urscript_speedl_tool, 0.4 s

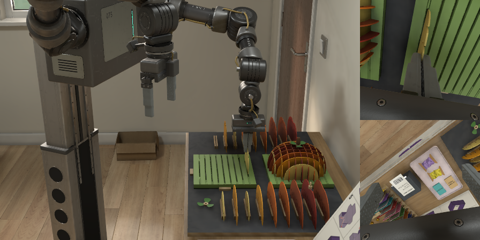R -54 439 1157, 0 100 0, 42 0 91, 110. L 224 775 1584, 0 100 0, -100 0 2, 1. Base. Camera 888, -1 39 92, 100 2 0

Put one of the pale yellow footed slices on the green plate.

speedl(in_tool([0.000, 0.000, 0.000, 0.00, 0.00, 0.00]), a=5) # right
rq_move(0) # right
speedl(in_tool([0.001, -0.001, 0.023, 0.00, 0.00, 0.00]), a=5) # left
rq_move(255) # left
set_base([0.000, 0.000, 0.000])
